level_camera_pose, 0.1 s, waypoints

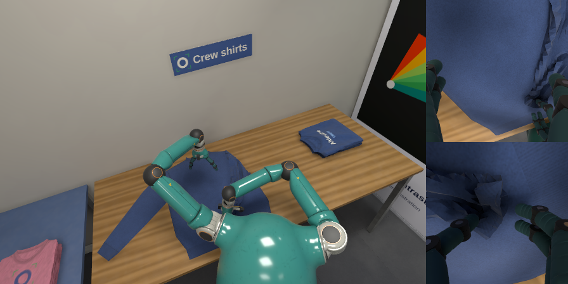R -62 1140 643, -15 99 1, -11 0 -99, 44, tips 0 -31 145, 12 30 146, -12 30 146. L -167 983 882, 0 100 0, 97 0 -23, 126, tips 0 75 145, 12 -74 147, -12 -74 147. Base. Camera 1185, -8 67 74, 99 11 0
R485785411485599501489500401044t500500500i500500500m500500500 L458746471500600500597500477126t500500500i500500500m500500500 B500500500

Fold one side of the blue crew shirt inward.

R485784411485599501490500401044t500499500m500501500
